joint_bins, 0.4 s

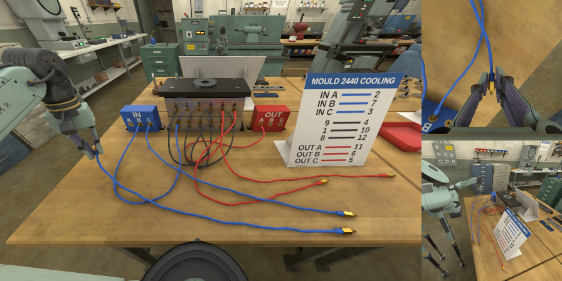R joints -80 108 72 91 -109 -109 -35, 644 265 80, -4 3 -100, -31 95 4, 14. Torso joints 538. Base. Head -14 41. Camera 237 -21 405, 73 -19 -66, -25 -97 0

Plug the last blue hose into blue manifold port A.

161 125 133 101 138 128 181 0 129 128 128 128 128 128
